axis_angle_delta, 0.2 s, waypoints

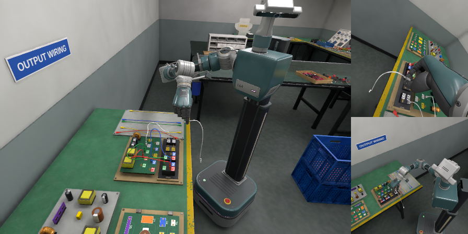R 465 -21 978, -4 12 -99, 73 68 5, 0, tips 15 36 124, 16 56 126, 6 45 63, -10 42 56, -22 42 51. Base. Camera 942 457 1425, -55 -64 -54, -78 62 5

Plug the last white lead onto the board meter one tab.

position: 4.0 -2.8 -2.7; rotation: 0.73 0.67 -0.07 5.7; thumb: 0.2 1.5 -0.5; index: 0.3 -1.4 -0.5; middle: 0.0 0.0 0.0; ring: 0.0 0.0 0.0; little: 0.0 0.0 0.0
base: 0.0 0.0 0.0
